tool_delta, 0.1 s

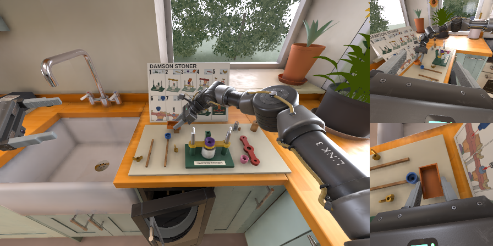R -47 444 560, -70 72 -1, -1 0 100, 42. L -346 204 286, 91 7 41, 38 28 -88, 110. Base. Camera 510, 0 62 79, 100 0 0

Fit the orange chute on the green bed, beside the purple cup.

R514500484499500501496 L500500500 B500500500
